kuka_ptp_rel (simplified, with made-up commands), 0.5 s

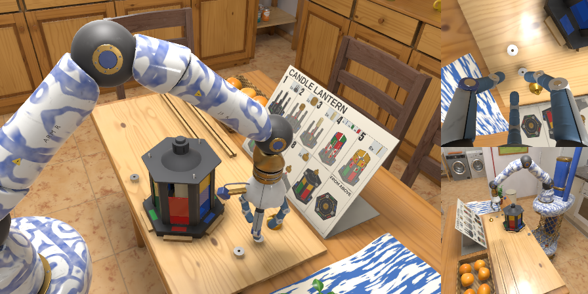R joints 16 42 -21 89 17 52 -64, 502 -266 100, -1 0 -100, 93 36 -1, 39, tips 0 -28 147, 24 14 146, -24 14 146. Torso joints 500. Base. Camera -13 -537 763, 63 48 -61, 62 -78 3

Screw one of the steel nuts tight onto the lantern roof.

PTP_REL {A1 -0.37, A2 6.21, A3 1.46, A4 -2.43, A5 1.58, A6 -3.66, A7 1.96}
GRIP(39.5)
SET_base({forward 0.2, left 0.2, turn_left 0.00})
